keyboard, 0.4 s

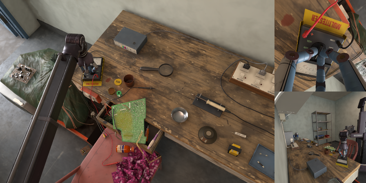R -364 1010 678, 0 100 0, -97 0 25, 4, tips 0 -15 146, 5 4 146, -7 6 145. Camera 1059, -9 88 46, 100 10 0

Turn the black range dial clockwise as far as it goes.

> d2 w2 e29 x4 thumb 0 1 0 middle 2 0 0
